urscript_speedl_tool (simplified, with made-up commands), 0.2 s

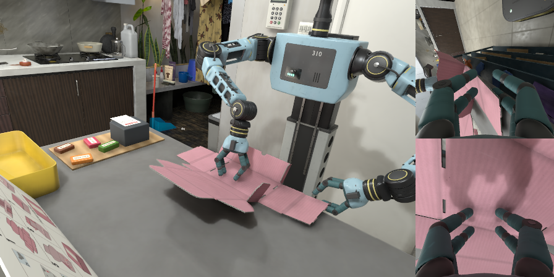R 116 491 828, -11 97 -22, 91 1 -40, 35, tips 19 -27 131, 19 25 130, -19 27 131, -19 -27 131. L 397 494 724, -64 58 50, 33 80 -50, 25, tips 18 21 131, 19 -20 131, -19 -20 131, -19 21 131. Base. Camera 1334, 3 40 91, 100 -8 0

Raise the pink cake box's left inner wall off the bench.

right: speedl(in_tool([0.000, 0.000, 0.000, 0.00, 0.00, 0.00]), a=5)
right: rq_move(168)
right: set_thumb([0.000, 0.000, 0.000])
right: set_index([0.000, 0.000, 0.000])
right: set_middle([0.000, 0.000, 0.000])
right: set_ring([0.000, 0.000, 0.000])
left: speedl(in_tool([-0.078, -0.093, -0.027, -0.12, 0.07, -0.05]), a=5)
left: rq_move(199)
left: set_thumb([0.000, 0.000, 0.000])
left: set_index([0.000, 0.000, 0.000])
left: set_middle([0.000, 0.000, 0.000])
left: set_ring([0.000, 0.000, 0.000])
set_base([0.000, 0.000, 0.00])
